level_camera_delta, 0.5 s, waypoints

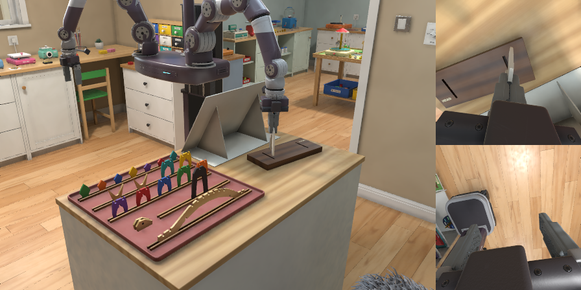R -710 452 1893, 0 100 0, -74 0 67, 94. L 202 509 1356, 0 100 -4, -100 -1 -7, 6. Base. Camera 650, 0 39 92, 100 0 0

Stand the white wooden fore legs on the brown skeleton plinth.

R500500500 L613499607499444499495 B500500500
